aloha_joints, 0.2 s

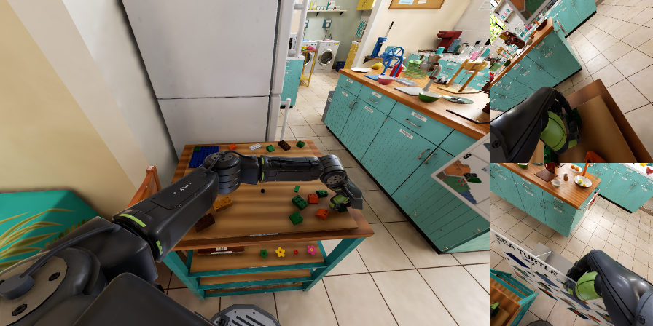R joints 133 52 -86 47 -103 113 -127, 478 -501 1288, 7 41 -91, 54 -78 -32, 0, tips 16 40 124, 21 54 125, 4 53 125, -12 52 121, -27 50 109. L joints 76 1 -86 66 68 -51 12, 542 -150 854, 0 -1 -100, -57 82 -1, 9, tips 18 -30 107, 18 -63 108, 6 -44 69, -10 -40 61, -21 -39 56. Torso joints 384. Base. Head 24 41. Camera 100 30 1361, 69 30 -66, 40 -92 0
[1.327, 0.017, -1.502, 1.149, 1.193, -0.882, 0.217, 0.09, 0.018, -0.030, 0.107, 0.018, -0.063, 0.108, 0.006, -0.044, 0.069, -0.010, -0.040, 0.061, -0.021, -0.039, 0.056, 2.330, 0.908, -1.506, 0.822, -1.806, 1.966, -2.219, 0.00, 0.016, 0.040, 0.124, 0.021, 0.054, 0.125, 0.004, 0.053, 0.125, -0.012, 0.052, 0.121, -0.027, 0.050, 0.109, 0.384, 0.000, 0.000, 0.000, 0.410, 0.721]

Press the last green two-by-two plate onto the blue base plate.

[1.326, 0.018, -1.503, 1.148, 1.194, -0.883, 0.216, 0.00, 0.018, -0.033, 0.105, 0.019, -0.058, 0.106, 0.006, -0.044, 0.067, -0.010, -0.040, 0.059, -0.021, -0.039, 0.054, 2.331, 0.906, -1.506, 0.816, -1.807, 1.967, -2.222, 0.00, 0.019, 0.060, 0.116, 0.020, 0.039, 0.119, 0.004, 0.049, 0.123, -0.011, 0.049, 0.120, -0.027, 0.050, 0.109, 0.384, 0.000, 0.000, 0.000, 0.410, 0.721]
